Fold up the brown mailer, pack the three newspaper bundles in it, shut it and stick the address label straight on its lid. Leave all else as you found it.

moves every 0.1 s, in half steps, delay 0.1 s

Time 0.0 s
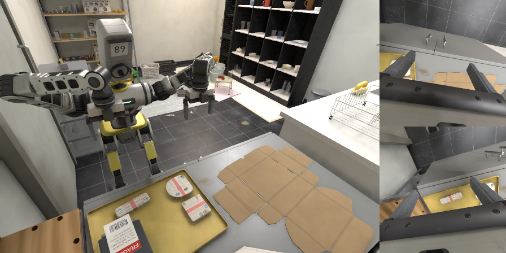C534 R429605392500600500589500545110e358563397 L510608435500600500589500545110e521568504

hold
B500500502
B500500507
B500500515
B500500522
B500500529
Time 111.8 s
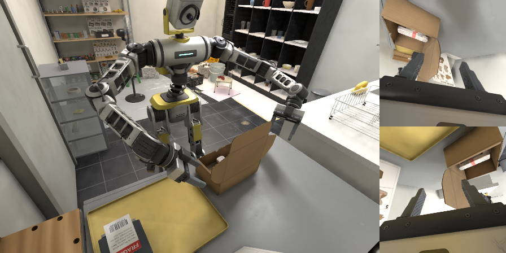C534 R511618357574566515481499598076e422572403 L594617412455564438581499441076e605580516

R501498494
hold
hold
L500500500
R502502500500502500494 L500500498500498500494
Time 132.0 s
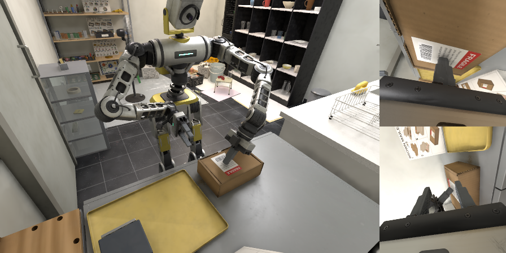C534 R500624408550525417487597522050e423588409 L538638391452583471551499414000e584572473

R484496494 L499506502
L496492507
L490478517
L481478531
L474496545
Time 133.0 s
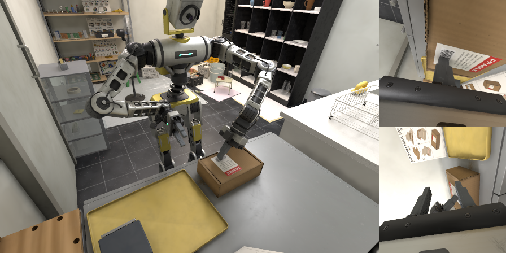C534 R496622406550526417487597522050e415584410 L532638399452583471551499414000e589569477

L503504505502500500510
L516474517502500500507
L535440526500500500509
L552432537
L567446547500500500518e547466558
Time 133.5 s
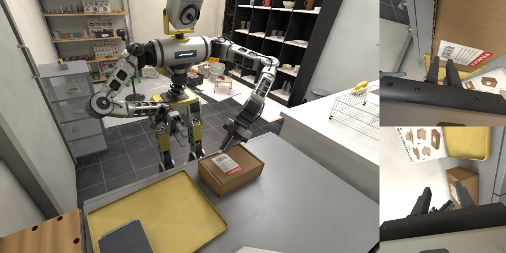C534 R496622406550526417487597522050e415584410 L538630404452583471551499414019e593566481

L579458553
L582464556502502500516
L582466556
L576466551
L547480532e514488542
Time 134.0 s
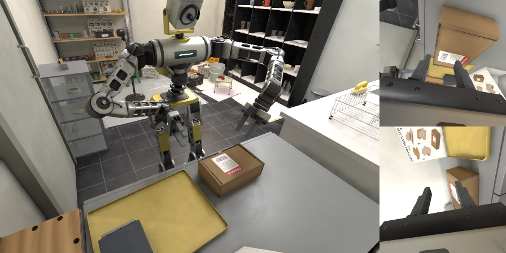C534 R496622406550526417487597522050e415584410 L559619419453583471551499414050e605560500

L516494508e505492513
Le500500498
hold
L500498500
hold
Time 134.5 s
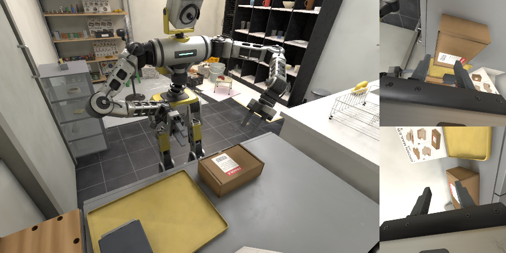C534 R496622406550526417487597522050e415584410 L563617421452583472551500414050e607558506

hold
hold
hold
hold
hold
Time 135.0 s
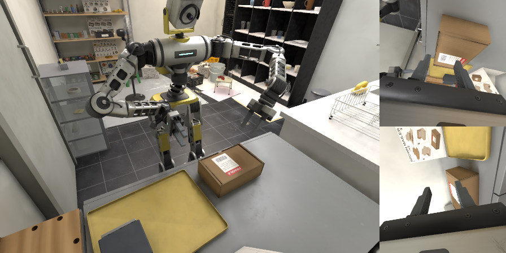C534 R496622406550526417487597522050e415584410 L563617421453583472551500414050e607558506

hold
hold
hold
hold
hold
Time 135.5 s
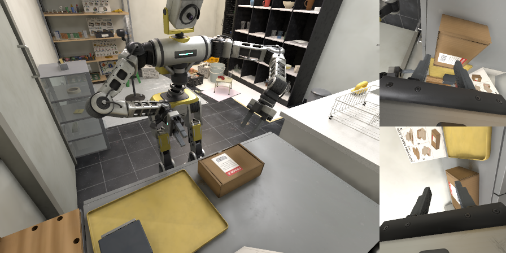C534 R496622406550526417487597522050e415584410 L563617421453583472551500414050e607558506

done
